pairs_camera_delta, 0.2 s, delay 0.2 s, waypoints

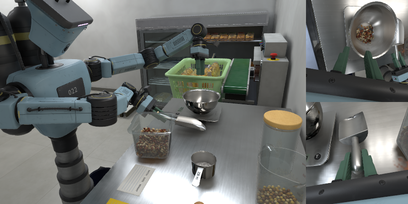R 52 72 996, 83 56 -3, -29 37 -88, 22. L 240 -148 1123, 4 100 3, -62 5 -78, 32. Camera 498, -7 -92 -38

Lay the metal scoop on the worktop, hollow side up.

R: position x=-4 y=+20 z=+9 rotation rx=+0.0 ry=-0.2 rz=+0.4 grip=-22 | L: position x=+0 y=+0 z=+0 rotation rx=-0.1 ry=+0.0 rz=+0.1
